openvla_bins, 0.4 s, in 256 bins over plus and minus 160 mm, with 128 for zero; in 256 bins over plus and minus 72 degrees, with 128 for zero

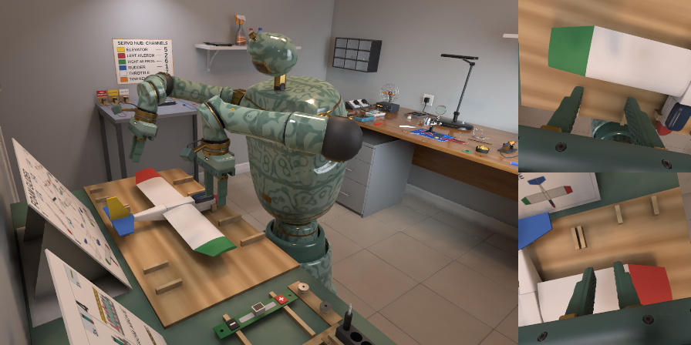R -394 -50 1109, -32 93 19, -58 -35 74, 24. L -111 60 892, -5 92 39, -58 -35 74, 54. Base. Camera 569, 4 -92 -39

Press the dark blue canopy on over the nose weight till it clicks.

done
